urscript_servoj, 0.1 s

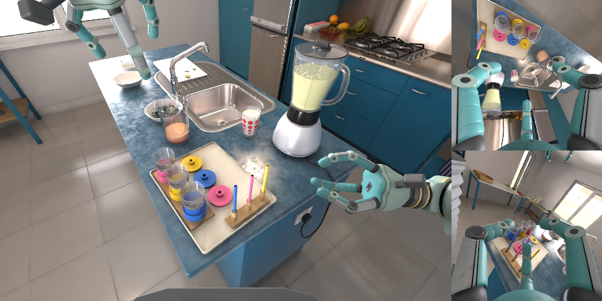R joints 5 48 5 117 151 -74 50, 394 -205 292, 21 98 0, 98 -21 0, 50, tips 0 -33 147, 29 16 146, -29 17 147. L joints 128 34 -87 96 149 -125 19, 495 157 516, 38 0 -93, -1 100 0, 95, tips 0 56 146, 48 -28 146, -48 -28 147. Torso joints 503. Base. Head 0 43. Camera 107 -5 643, 73 0 -68, 0 -100 0
servoj([0.0836, 0.8441, 0.0884, 2.0444, 2.6313, -1.2910, 0.8700]) # right
rq_move(165) # right
set_thumb([0.000, -0.033, 0.147]) # right
set_index([0.029, 0.016, 0.146]) # right
set_middle([-0.029, 0.017, 0.147]) # right
servoj([2.2386, 0.5892, -1.5119, 1.6818, 2.5945, -2.1794, 0.3244]) # left
rq_move(84) # left
set_thumb([0.000, 0.056, 0.146]) # left
set_index([0.048, -0.028, 0.146]) # left
set_middle([-0.048, -0.028, 0.147]) # left
set_torso([0.503])
set_base([0.000, 0.000, 0.0000])
set_head([0.0006, 0.7502])

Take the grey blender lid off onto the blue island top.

servoj([0.0826, 0.8437, 0.0884, 2.0524, 2.6249, -1.2851, 0.8730]) # right
set_thumb([0.000, -0.034, 0.146]) # right
set_index([0.029, 0.017, 0.147]) # right
set_middle([-0.029, 0.017, 0.146]) # right
servoj([2.2399, 0.5956, -1.5113, 1.6870, 2.5964, -2.1800, 0.3243]) # left
rq_move(83) # left
set_middle([-0.049, -0.028, 0.147]) # left
set_base([0.005, -0.040, 0.0694])
